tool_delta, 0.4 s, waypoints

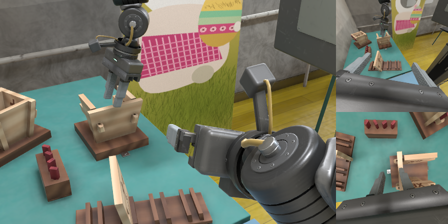R -146 439 873, -31 95 -11, -61 -11 78, 38. L 63 277 425, -21 38 90, 96 25 12, 110. Base. Camera 617, 0 48 88, 100 0 0

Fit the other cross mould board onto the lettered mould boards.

R563398511533509454500 L500500500 B500500500
